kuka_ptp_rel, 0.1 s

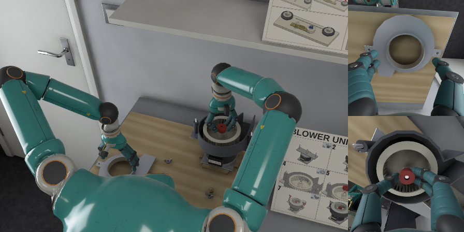R joints 123 39 -110 79 124 -70 102, 515 -60 176, 0 0 -100, 66 -75 0, 23, tips 0 -20 145, 12 20 146, -12 20 146. L joints 122 81 -126 135 -87 56 159, 321 260 85, 0 0 -100, -1 100 0, 116, tips 0 67 146, 12 -66 147, -12 -66 147. Torso joints 477. Base. Camera -441 -353 1207, 64 32 -70, 39 -92 -6

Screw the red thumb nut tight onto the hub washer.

R: PTP_REL {A1 1.04, A2 -0.32, A3 -1.62, A4 0.14, A5 1.31, A6 0.97, A7 6.77}
R: GRIP(9.0)
L: PTP_REL {A1 0.07, A2 0.06, A3 0.01, A4 0.06, A5 -0.01, A6 0.04, A7 0.02}
L: GRIP(115.6)
